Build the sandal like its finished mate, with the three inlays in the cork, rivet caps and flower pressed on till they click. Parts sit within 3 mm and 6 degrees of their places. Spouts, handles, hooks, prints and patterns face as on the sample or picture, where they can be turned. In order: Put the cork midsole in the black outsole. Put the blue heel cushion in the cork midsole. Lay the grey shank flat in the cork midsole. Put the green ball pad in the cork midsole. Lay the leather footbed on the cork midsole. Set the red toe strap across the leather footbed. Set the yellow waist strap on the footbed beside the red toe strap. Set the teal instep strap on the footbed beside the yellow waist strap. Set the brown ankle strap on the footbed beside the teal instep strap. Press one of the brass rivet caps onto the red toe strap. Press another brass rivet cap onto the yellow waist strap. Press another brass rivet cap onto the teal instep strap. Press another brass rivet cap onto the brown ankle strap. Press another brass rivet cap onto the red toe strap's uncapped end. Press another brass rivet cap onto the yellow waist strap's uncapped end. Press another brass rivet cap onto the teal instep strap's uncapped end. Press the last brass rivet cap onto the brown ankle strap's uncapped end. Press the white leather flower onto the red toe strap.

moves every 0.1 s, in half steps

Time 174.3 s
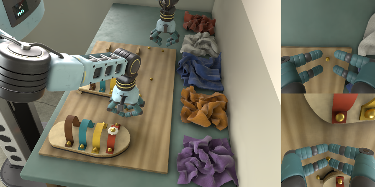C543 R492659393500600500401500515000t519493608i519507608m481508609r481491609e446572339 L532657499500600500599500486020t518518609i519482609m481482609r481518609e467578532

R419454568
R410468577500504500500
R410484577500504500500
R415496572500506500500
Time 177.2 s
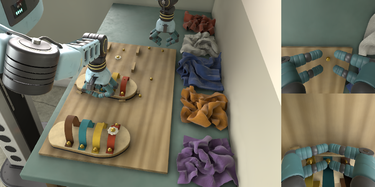C543 R468659413501600502402500519000t519493608i519507608m481509604r481491604e450574345 L532657499500600500599500486020t518518609i519482609m481482609r481518609e467578532

R498490498
R496482499
R496484499
hold
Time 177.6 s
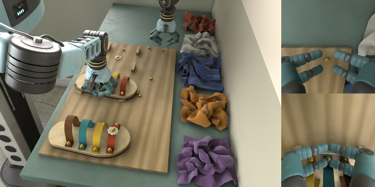C543 R468657413500600500402500519000t519493608i519507608m481508608r481491608e450573345 L532657499500600500599500486020t518518609i519482609m481482609r481518609e467578532

hold
hold
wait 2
Rt500499500m500499499r500502499
R498500498t500495501i500504501m500503500r500497500
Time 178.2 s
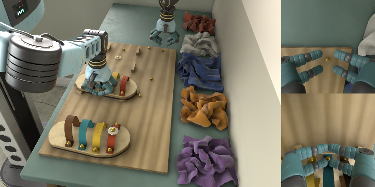C543 R468657413500600500402500519000t519493608i519507608m481508609r481491609e450573345 L532657499500600500599500486020t518518609i519482609m481482609r481518609e467577532

R498498498t500491501i500509501m500508500r500492500
R500494498t500490500i500510501m500510500r500491500
R502480500500494500500t500493500m500507500r500493500
R508466499500488500500i500504500
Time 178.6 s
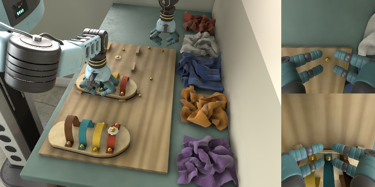C543 R468656413500600500402500519017t519483609i519516609m481517609r481484609e450572345 L532657499500600500599500486020t518518609i519482609m481482609r481518609e467577532

R528454500500472500500
R550450499500456500500
R571450500500442500500
R583456503502436500500
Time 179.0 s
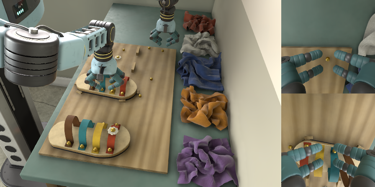C543 R475648413500600500400500498020t519482609i519518609m481518609r481482609e450568345 L532657499500600500599500486020t518518609i519482609m481482609r481518609e467577532

R593474501502432500500
R597494503502430500500
R595518501500428498500
R593534501500430498500
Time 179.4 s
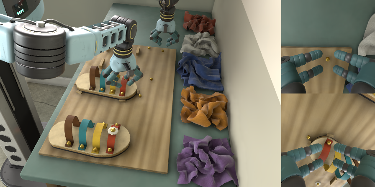C543 R491646414499600500408499461020t519482609i519518609m481518609r481482609e453569351 L532657499500600500599500486020t518518609i519482609m481482609r481518609e467577532

R587546500500432498500
R579552499502434498500
R564550499501442496500
R550542499501454496500
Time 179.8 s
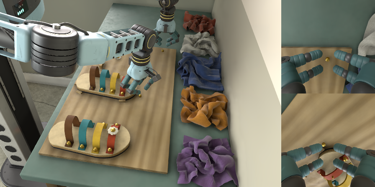C543 R504654414498600500429499430020t519482609i519518609m481518609r481482609e457574359 L532657499500600500599500486020t518518609i519482609m481482609r481518609e467577532

R530528500499470496500
hold
hold
hold
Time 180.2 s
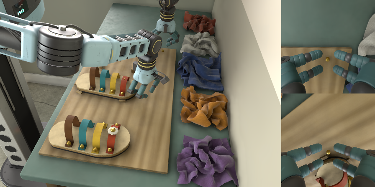C543 R509657414500600500438500421020t519482609i519518609m481518609r481482609e457577363 L532657499500600500599500486020t518518609i519482609m481482609r481518609e467577532

hold
hold
R497508496
R499518496
R497526496
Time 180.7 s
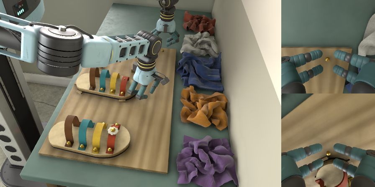C543 R509658414500600500438500421020t519482609i519518609m481518609r481482609e457577363 L532657499500600500599500486020t518518609i519482609m481482609r481518609e467577532

R497528496
R498526498
R498520498
R498512498
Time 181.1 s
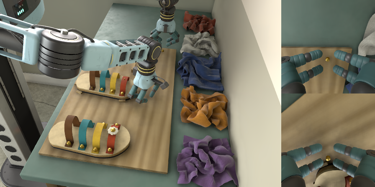C543 R509663414500600500438500421020t519482609i519518609m481518609r481482609e457580364 L532657499500600500599500486020t518518609i519482609m481482609r481518609e467577532

hold
hold
hold
hold
Rt500505500i500495500m500495500r500505500
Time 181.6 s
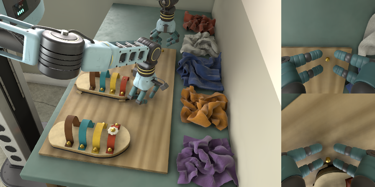C543 R509664414500600500438500421020t519482609i519518609m481518609r481482609e457580364 L532657499500600500599500486020t518518609i519482609m481482609r481518609e467577532

hold
Rt500505500i500495500m500495500r500505500
Rt500505500i500495500m500495500r500505500
Rt500505500i500495500m500495500r500505500
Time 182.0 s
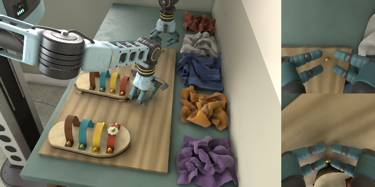C543 R509664414500600500438500421007t519489609i519511609m481511609r481488609e457580364 L532657499500600500599500486020t518518609i519482609m481482609r481518609e467577532

Rt500505500i500495500m500495500r500505500
Rt500505500i500495500m500495500r500505500
Rt500505500i500495500m500495500r500505500
Rt500500499i500499499m500499499r500501499
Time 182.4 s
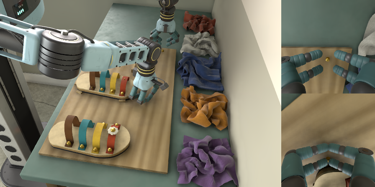C543 R509663414500600500438500421000t519494610i519507610m481508610r481492610e457580364 L532657499500600500599500486020t518518609i519482609m481482609r481518609e467577532

Ri500499498m500498498r500502498
hold
R498498498t500501499i500498498m500497497r500503497
R498486498500502500500t500502499i500498498m500496497r500504497
R496466499500504500500
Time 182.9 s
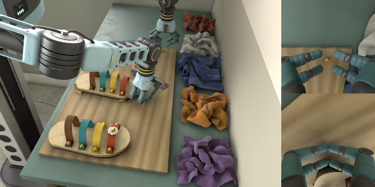C543 R509663414500600500438500421000t519493608i519507608m481508609r481491609e457580364 L532657499500600500599500486020t518518609i519482609m481482609r481518609e467577532

R484448500500514500500t500500499i500500499m500498499r500502499
R464436501500530500500t500499500m500498498r500502498e496456468
R439430500500548500500t500499500
R419424501500560500500t500501500i500499500m500497498r500503498
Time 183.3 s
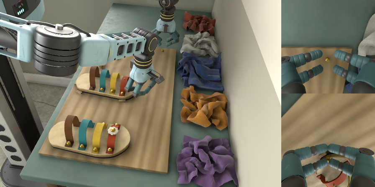C543 R504654414500600500428500431000t519492608i519507607m481508609r481491609e456574359 L532657499500600500599500486020t518518609i519482609m481482609r481518609e467577532

R406426503500568500500t500503499i500496498m500495496r500505496
R395432502500572502500t500503498i500496497m500494495r500506495
R387448503500572502500t500501499i500498499m500496497r500504497
R381466502500574502500t500500501i500500501m500498499r500502499
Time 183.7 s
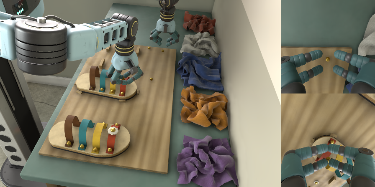C543 R489643415501600500407501463000t519494608i519506607m481508609r481491609e453566350 L532657499500600500599500486020t518518609i519482609m481482609r481518609e467577532

R377490503500574502500t500500501
R375514503500574502500
R383534504500570502500t500500499i500500499e492512485
R391546503501566504500e497522490
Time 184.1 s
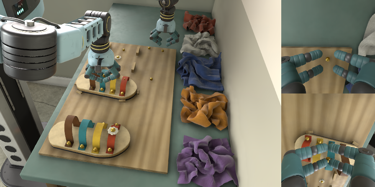C543 R470644415501600500400501503000t519493609i519507608m481508609r481491609e450566345 L532657499500600500599500486020t518518609i519482609m481482609r481518609e467577532

R416550504503556504500e498524498
R444552502502540502500t500502499i500497498m500496497r500504497
R470542500t500503498i500495497m500494496r500506496
R486528500500510500500
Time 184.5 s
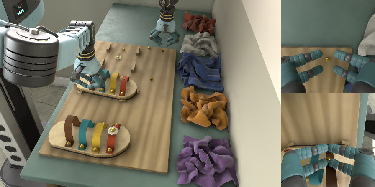C543 R459652416500600500404500528000t519493608i519506607m481508609r481491609e450569345 L532657499500600500599500486020t518518609i519482609m481482609r481518609e467578532

Rt500499500i500501500m500498498r500502498
Ri500501500
hold
Rt500501499i500499499m500497498r500503498
Rt500503499i500496498m500495497r500505497
R495504497t500503498i500496497m500494496r500506496
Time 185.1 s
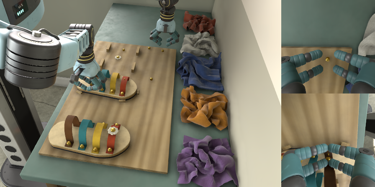C543 R458654416500600500404500529000t519493608i519506607m481508609r481491609e450570345 L532657499500600500599500486020t518518609i519482609m481482609r481518609e467578532

R495508497t500501499i500498499m500496497r500504497
R495512497t500500501i500501501m500498499r500502499
R497512496t500500501
R498512498
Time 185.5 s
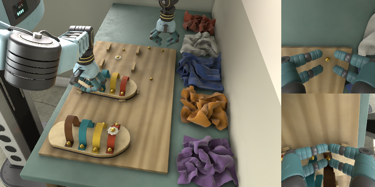C543 R458655416500600500404500529000t519493608i519507608m481508609r481491609e450571345 L532657499500600500599500486020t518518609i519482609m481482609r481518609e467578532

R498512498t500501499i500498499m500497498r500503498
R498516500t500502498i500496497m500495496r500505496
R498518498t500503498i500495497m500494496r500506496
R498522498t500499500i500500499m500498499r500502499
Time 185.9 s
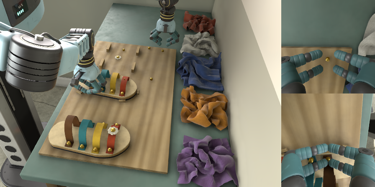C543 R458657416500600500404500529000t519493608i519506607m481508608r481491608e450572345 L532657499500600500599500486020t518518609i519482609m481482609r481518609e467578532

R498526498t500499500i500501500
R498528498
R498528498t500501500i500499500m500497500r500503500
R498528498t500502499i500498499r500504500
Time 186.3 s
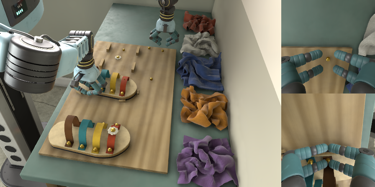C543 R458659416501600501404501529000t519492608i519507608m481508605r481491605e450574345 L532657499500600500599500486020t518518609i519482609m481482609r481518609e467578532

R497528496
R497528496
R500500498500500500500t500500501i500499500m500498503r500502503
Ri500501500m500498504r500502504
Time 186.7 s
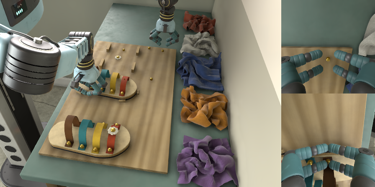C543 R458659416502600502404501529000t519493608i519507608m481509604r481491604e450574345 L532657499500600500599500486020t518518609i519482609m481482609r481518609e467578532

Rt500499500m500500504r500501504
Rt500498500i500503501m500501504r500500504 L498498498
Rr500499503
Rr500499503
R498502498496500503500m500501504
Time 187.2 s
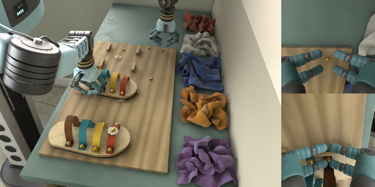C543 R458658416502600503404501529002t519491609i519509609m481509607r481491607e450574345 L532657499500600500599500486020t518518609i519482609m481482609r481518609e467578532

R497494496494500503500t500499500r500499504
R497492496492500503500m500502504
R497494496r500499503
hold
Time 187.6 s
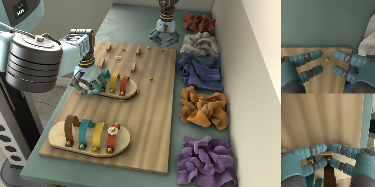C543 R458657416500600500404500529003t519490609i519510609m481510610r481490610e450573346 L532658499500600500599500486020t518518609i519482609m481482609r481518609e467578532

Rm500501502r500499502
Rr500499501
hold
R498500498m500501500r500499500
R498498498m500500499
R498496498
Rr500500499
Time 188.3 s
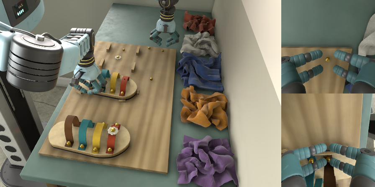C543 R458657415500600499404500529004t519490609i519510609m481511610r481489611e450573346 L532657499500600500599500486020t518518609i519482609m481482609r481518609e467578532

Rm500499499r500501499
hold
hold
R498502500t500493500i500508500m500507499r500493499
Rt500492500m500508499r500492499
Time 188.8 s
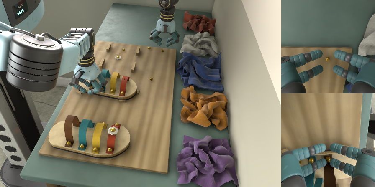C543 R458657415500600499404500529010t519486609i519513609m481513609r481487609e450573346 L532657499500600500599500486020t518518609i519482609m481482609r481518609e467578532

Ri500507500
R497496496
R498482486
R498464470
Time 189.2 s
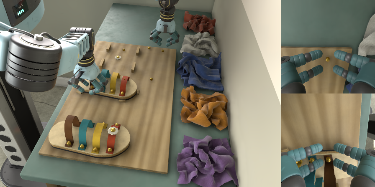C543 R458656415500600499404500529020t519482609i519518609m481518609r481482609e450572345 L532658499500600500599500486020t518518609i519482609m481482609r481518609e467578532

R500448441
R500436415500502500500
R502432397
R501432387e405458410
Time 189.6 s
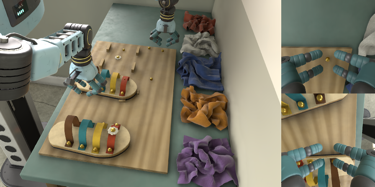C543 R459646401500600499405500530020t519482609i519518609m481518609r481482609e441567334 L532657499500600500599500486020t518518609i519482609m481482609r481518609e467578532

R500434381 L498508500
R500436381 L496516501500502500500
R500440385 L496526501
R502448395 L496528501
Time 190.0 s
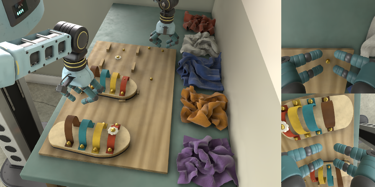C543 R459636382500600500405500530020t519482609i519518609m481518609r481482609e423562320 L532660499500600500599500486020t518518609i519482609m481482609r481518609e467579531

R500458411 L498526500
R499468432 L498520500
R498480456498502500500 L498512500
L498506500
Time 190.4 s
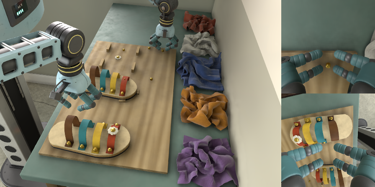C543 R459631372500600500405500531020t519482609i519518609m481518609r481482609e410563315 L532664499500600500599500485020t518518609i519482609m481482609r481518609e467580530

hold
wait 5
L498498502
hold
hold
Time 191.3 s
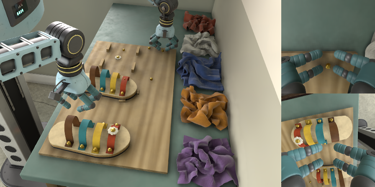C543 R459630371500600499405500531020t519482609i519518609m481518609r481482609e409563315 L532664499500600500599500485020t518518609i519482609m481482609r481518609e467581530

hold
Lt500495500i500505500m500505500r500495500
hold
Li500505500m500505500r500495500
Lt500495500i500505500m500505500r500495500
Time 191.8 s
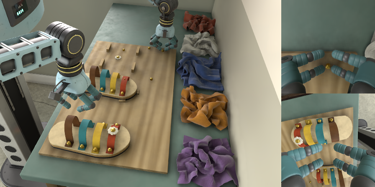C543 R459630371500600499405500531020t519482609i519518609m481518609r481482609e409563315 L532664499500600500599500485012t518514609i519486609m481486609r481514609e467581530

Li500505500m500505500r500495500
Lt500495500i500505500m500505500r500495500
Lt500495500i500505500m500505500r500495500
Lt500495500i500505500m500505500r500495500
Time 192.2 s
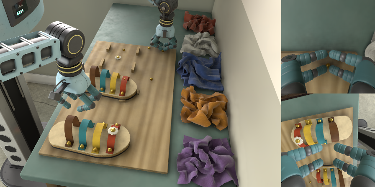C543 R459630371500600499405500531020t519482609i519518609m481518609r481482609e409563315 L532664499500600500599500485000t518508609i519492609m481491609r481509609e467581530

Lt500501500i500501499m500501499r500499499
Lt500500499i500502498m500503497r500497497
Lt500500499i500501498m500502497r500498497
L498498500t500498499i500503498m500504497r500496497
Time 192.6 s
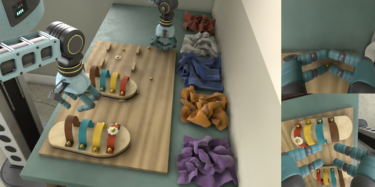C543 R459630371500600499405500531020t519482609i519518609m481518609r481482609e409563315 L532664499500600500599500485000t518507608i519493608m481492609r481509609e467581530

L496494499
L493480493t500500499i500501499m500502498r500498498
L485466482
L468460456500504500500
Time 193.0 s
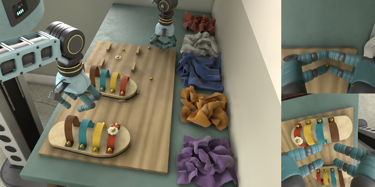C543 R459630371500600499405500531020t519482609i519518609m481518609r481482609e409563315 L531661498500600500599500485000t518508608i519494608m481492609r481509609e467579531

L450464428500506500500
L435470406500508500500
L427474395500508500500
L424478391500508500500
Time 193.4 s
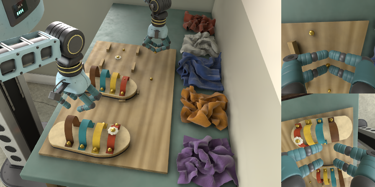C543 R459630371500600499405500531020t519482609i519518609m481518609r481482609e409563315 L521656483501600500598499481000t518508608i519494608m481492609r481509609e467577532

L422482390498508502500
L422486388498508502500
L422490388498508502500
L422492388500510500500e525498446
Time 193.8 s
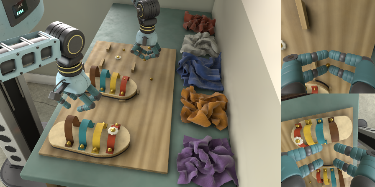C543 R459630371500600499405500531020t519482609i519518609m481518609r481482609e409563315 L509654465500600500597500477000t518508608i519494608m481492609r481509609e469576528

L422496390500510500500
L427498399500508500500
L435500408498506502500
L445502425498506502500
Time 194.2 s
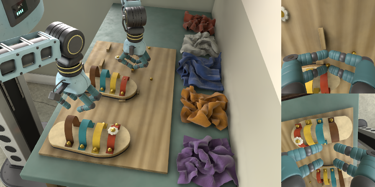C543 R459631371500600499405500531020t519482609i519518609m481518609r481482609e409563315 L498653448500600501596500472000t518508608i519494608m481492609r481509609e473577518

L458502441
L473500465
L486498484
L493498495
